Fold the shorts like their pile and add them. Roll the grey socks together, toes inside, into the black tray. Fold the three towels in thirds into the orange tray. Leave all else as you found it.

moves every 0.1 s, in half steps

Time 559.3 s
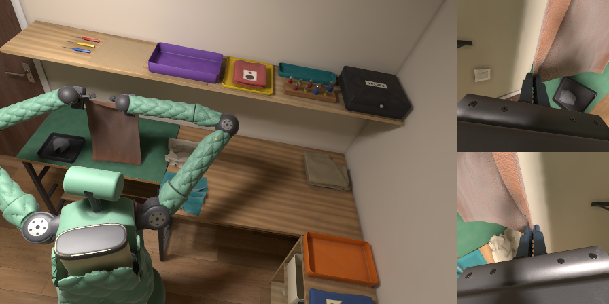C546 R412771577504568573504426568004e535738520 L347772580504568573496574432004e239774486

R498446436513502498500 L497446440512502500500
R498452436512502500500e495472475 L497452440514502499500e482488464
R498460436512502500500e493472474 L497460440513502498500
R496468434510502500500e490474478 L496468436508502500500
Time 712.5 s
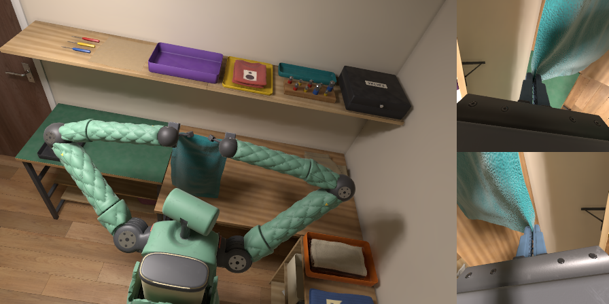C546 R538755511508564576507423564004e655733438 L475755518508564576493577436004e350750487

L499498496
hold
hold
hold
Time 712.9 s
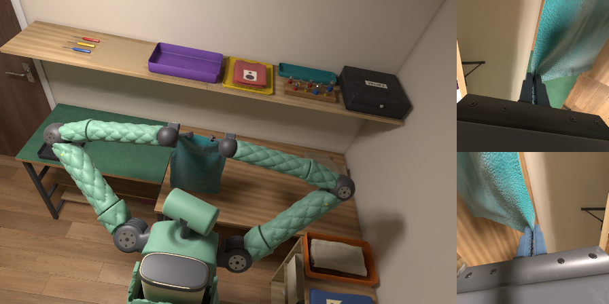C546 R538755511508564576507423564004e655733438 L474755517508564576493577436004e349750487

hold
hold
hold
hold
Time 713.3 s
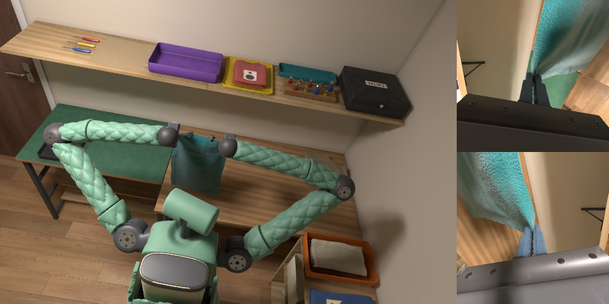C546 R538755511508564576507423564004e655733438 L474755517508564576493577436004e349750487

hold
hold
hold
hold
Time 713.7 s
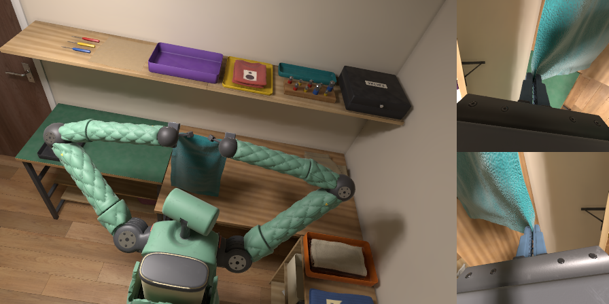C546 R538755511508564576507423564004e655733438 L474755517508564576493577436004e349750487

hold
hold
hold
hold
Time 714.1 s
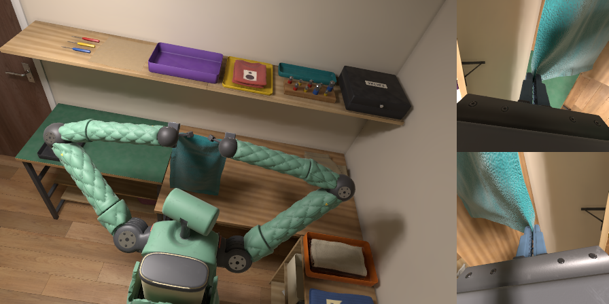C546 R538755511508564576507423564004e655733438 L474755517508564576493577436004e349750487

hold
hold
hold
hold
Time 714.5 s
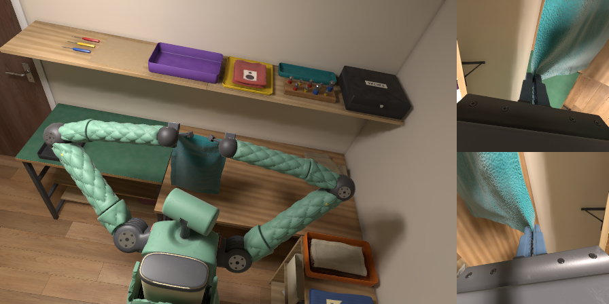C546 R538755511508564576507423564004e655733438 L474755517508564576493577436004e349750487

hold
hold
hold
hold
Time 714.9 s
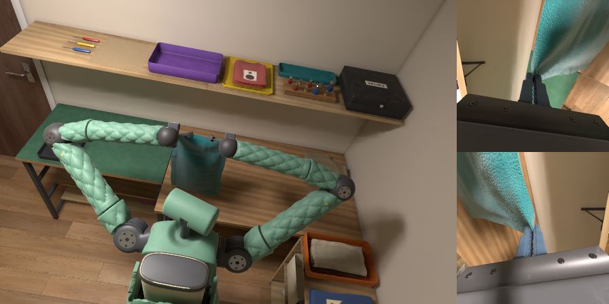C546 R538755511508564576507423564004e655733438 L474755517508564576493577436004e349750487

hold
hold
hold
hold
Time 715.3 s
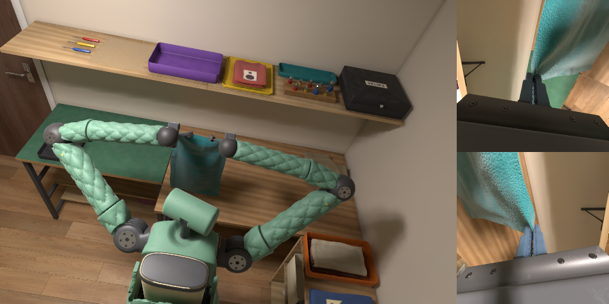C546 R538755511508564576507423564004e655733438 L474755517508564576493577436004e349750487

hold
hold
hold
hold
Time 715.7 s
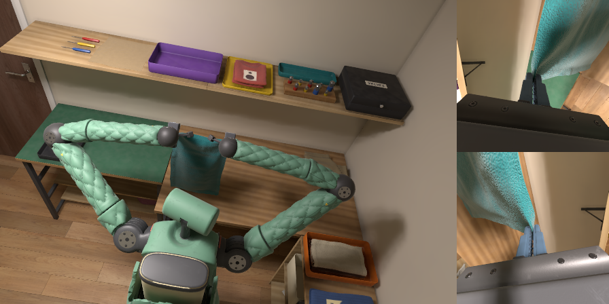C546 R538755511508564576507423564004e655733438 L474755517508564576493577436004e349750487

hold
hold
hold
hold
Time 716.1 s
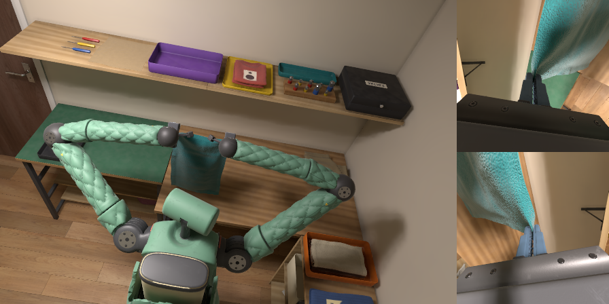C546 R538755511508564576507423564004e655733438 L474755517508564576493577436004e349750487

hold
hold
hold
hold
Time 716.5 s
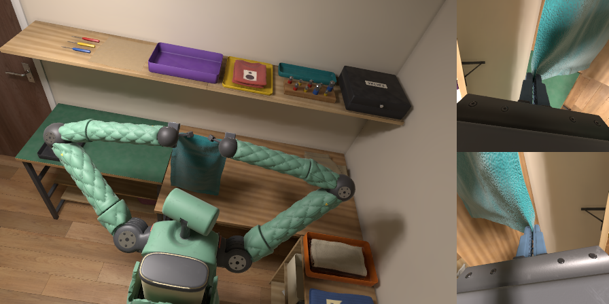C546 R538755511508564576507423564004e655733438 L474755517508564576493577436004e349750487

hold
hold
hold
hold
R500500498 L500500500
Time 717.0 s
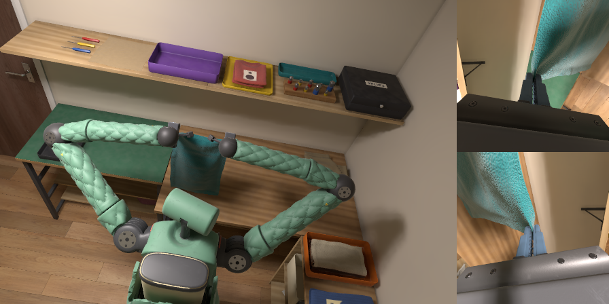C546 R538755511508564576507423564004e655733438 L474755517508564576493577436004e349750487

R502504500 L500502500
R501510504500500500500 L501508504
R502514509 L500514508500500500500
R504518513 L501518514
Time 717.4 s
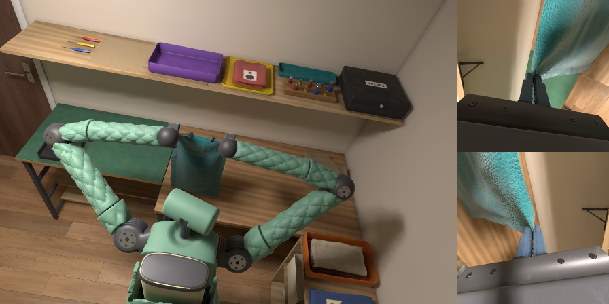C546 R539758513508564576507423564004e655734439 L474758519508565576493576436004e349751488

R503520517498500500500 L501518516500500500500
R503518519 L501518516
R503514519 L501516518498500500500
R504512521500500500500e499508514 L502512523
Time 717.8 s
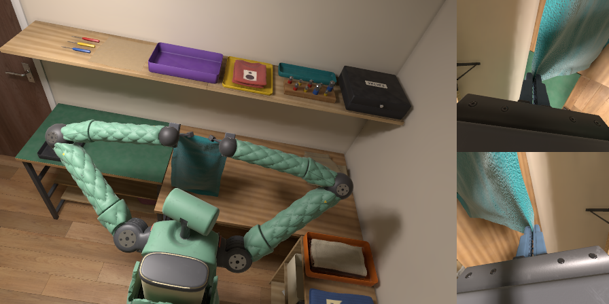C546 R539763518508565575507424565004e656736442 L475762524508566575493575435004e349754490

R504510523 L501508525
R503506527 L503506527
R505504529 L505506529
R506504534500500500500 L504504533
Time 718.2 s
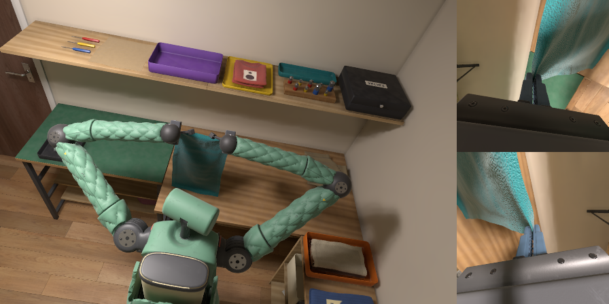C546 R540765524508566575507425566004e655738445 L475765531508566575493575434004e349756493

R506504536 L504502535500500500500e504510511
R505504538 L503502537e504508511
R503502537 L503502537
R505502538500500500500e494508521 L503504537
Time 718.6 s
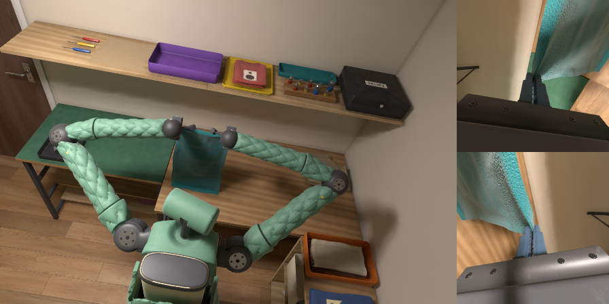C546 R541766532508566575507425566004e655739449 L476766538508566574493575434004e350758495

R505506540e494508521 L505506540500500500500
R505506540500500500500e495510526 L505506540
R505506540498500502500e495512528 L505508540498500500500
R505510538496500501500e493512527 L505510540496500499500
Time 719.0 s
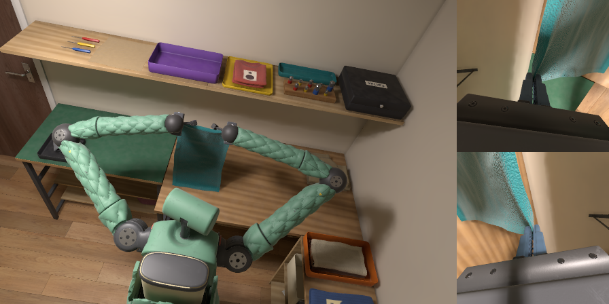C546 R542768543507568573507427568004e654741453 L477768549508568573493573432004e351760498

R505512538496500501500 L503512537496500501500
R505514538494500501500 L503514537494500501500
R505518538494500501500 L505516538494500501500
R505520540494500501500 L505518540494500501500
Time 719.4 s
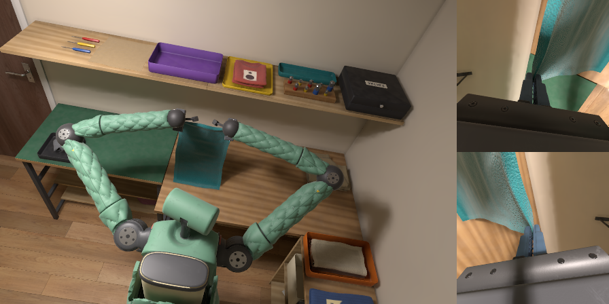C546 R543772551507572569507430571004e652743458 L478772558507571570493570429004e353763502

R505520540494500501500e488512530 L505522540492500500500
R505524540492500500500e488512532 L504524542492500500500
R505524540492500500500e487514534 L505524540494500501500
R504528542494500501500e489518537 L505526540494500501500
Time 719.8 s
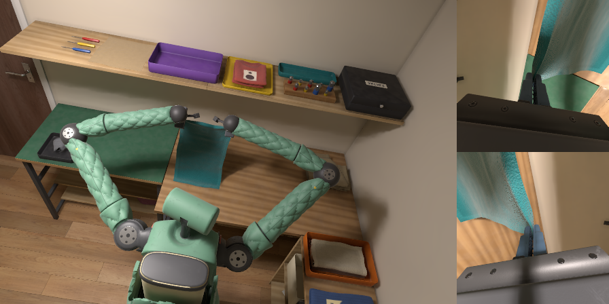C546 R544778561507576565508435575004e650745463 L479778567507575565492566425004e356766505

R506530542494500501500e489520535 L504530542492500500500
R506532542492500500500 L504532543492500500500
R504534542492500500500 L506534542492500500500e518518524
R504534542492500500500 L504532542494500501500e520514522
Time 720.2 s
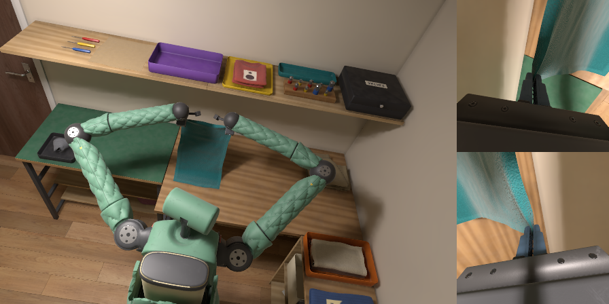C546 R545785570506579561508439579004e648748469 L480785576507579561492561421004e358769509

R506536542492500500500 L504534542494500501500e520518524
R506536544493500503500 L504538542492500500500
R504540543493500503500 L506540544492500500500
R506542544492500500500 L506542544492500500500
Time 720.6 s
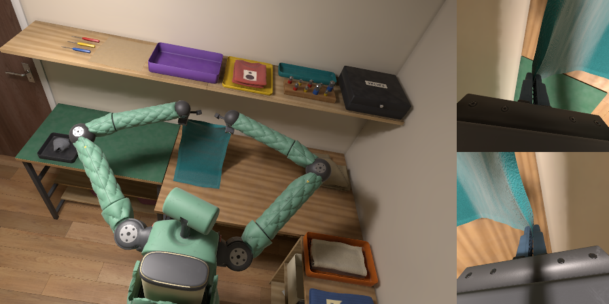C546 R546795581505583556509444582004e646753476 L481795587506583555492556417004e361773513

R506544544492500500500e478524541 L506544546491500502500
R506544544492500500500e478522539 L504544545494500501500
R506546544494500501500 L504544543494500501500
R504546545494500501500 L504546545494500501500
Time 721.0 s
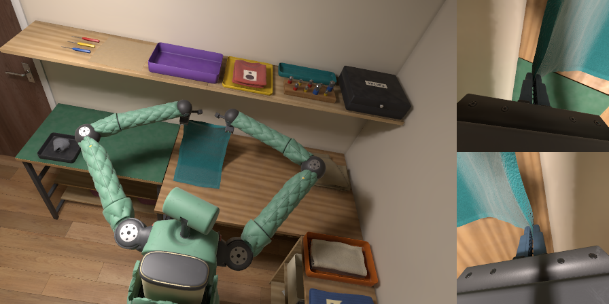C546 R547806591505586551509449586004e643757483 L482805598505586551491551414004e365778518

R506550546492500500500 L506550546492500500500e529524528
R507552548492500500500 L505552548492500500500
R505552548494500501500e473534544 L505552548494500501500
R505554548494500501500e471534545 L507554548494500501500
